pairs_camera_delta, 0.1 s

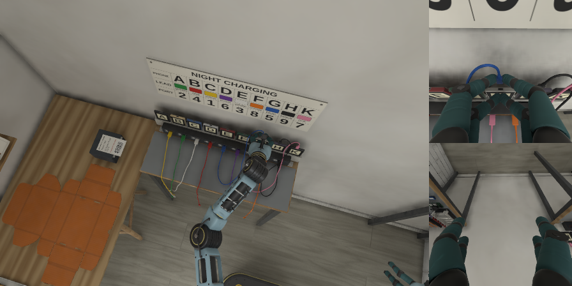R 656 445 1082, 16 -24 96, -96 -26 9, 112, tips 19 -66 131, 19 66 131, -19 66 131, -19 -66 131. L 191 -16 1294, 22 -51 83, 96 26 -9, 5, tips 19 9 130, 19 -12 130, -19 -5 130, -19 5 130. Base. Camera 2227, 0 -33 -94

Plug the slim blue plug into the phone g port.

R: position x=+0 y=+0 z=+0 thumb thumb_x=+0 thumb_y=+0 thumb_z=+0 index index_x=+0 index_y=+0 index_z=+0 middle middle_x=+0 middle_y=+0 middle_z=+0 ring ring_x=+0 ring_y=+0 ring_z=+0 | L: position x=+0 y=+2 z=+1 rotation rx=+0.0 ry=-0.9 rz=-0.2 grip=-5 thumb thumb_x=+0 thumb_y=-21 thumb_z=-11 index index_x=-1 index_y=+35 index_z=-24 middle middle_x=+0 middle_y=+30 middle_z=-23 ring ring_x=+0 ring_y=-31 ring_z=-24 | base forward=+0 left=+0 turn_left=+0.0
